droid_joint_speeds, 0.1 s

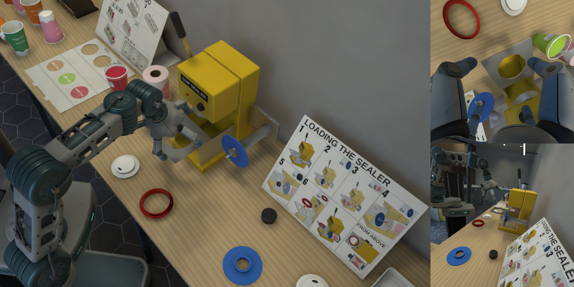R joints 49 -107 15 83 -7 59 -6, 411 303 246, 16 36 -92, 30 87 39, 138, tips 0 -78 158, 78 0 158, 0 78 158, -78 0 157. Torso joints 587. Base. Camera 624 -417 1150, -8 61 -79, 99 14 1

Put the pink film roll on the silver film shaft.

[0.02, -0.55, 0.45, -0.53, 0.15, 0.17, 0.59, 0.14, 0.000, 0.000, 0.000, 0.000, 0.000, 0.000, 0.000, 0.000, 0.000, 0.000, 0.000, 0.000, 0.001, 0.000, 0.000, 0.00]
